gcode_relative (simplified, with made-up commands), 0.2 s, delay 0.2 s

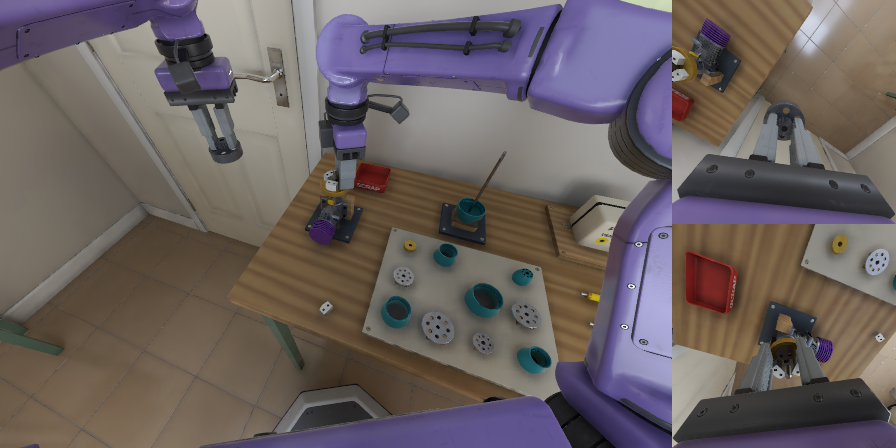R 519 -75 133, 0 0 -100, -100 -5 0, 35. L 554 147 210, 0 0 -100, 0 100 0, 21. Base. Head -7 50. Camera 127 -9 455, 64 -8 -77, -12 -99 0

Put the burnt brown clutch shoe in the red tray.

T1 G91 G1 X-0.7 Y0.2 Z-0.3 A0.0 B0.0 C0.0 S0.0
T2 G91 G1 X0.0 Y0.0 Z0.0 A0.0 B0.0 C0.0 S0.0
